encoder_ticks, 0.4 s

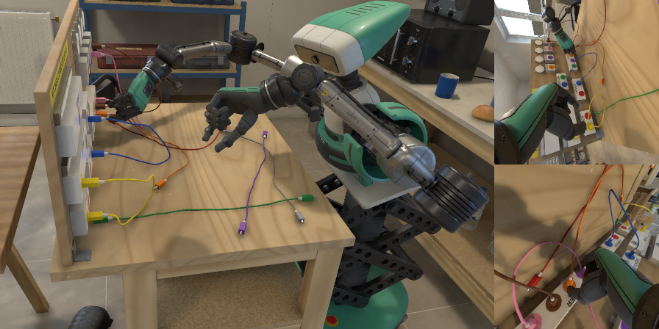R joints 127 45 -99 88 86 -42 -75, 753 -155 64, 88 -19 -44, -1 91 -41, 18, tips 15 24 124, 15 70 125, 6 43 74, -10 40 66, -21 39 60. L joints 151 80 -94 119 98 -64 -41, 552 268 179, 66 25 -71, -35 94 0, 18, tips 15 -23 124, 15 -70 125, 6 -43 74, -10 -40 66, -21 -39 59. Torso joints 88. Base. Camera 715 1016 569, -26 -83 -50, -96 25 9
3498,2561,922,3051,3029,1571,1194,18,15,24,124,15,70,125,6,43,74,-10,40,66,-21,39,60,3765,2958,975,3400,3167,1323,1582,18,15,-23,124,15,-70,125,6,-43,74,-10,-40,66,-21,-39,59,88,0,0,2048

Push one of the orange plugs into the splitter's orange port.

3483,2544,927,3014,3042,1578,1167,9,15,30,124,15,65,125,6,43,74,-10,40,66,-21,39,59,3765,2957,975,3399,3165,1323,1583,18,15,-23,124,15,-70,125,6,-43,74,-10,-41,65,-21,-39,60,88,0,0,2048
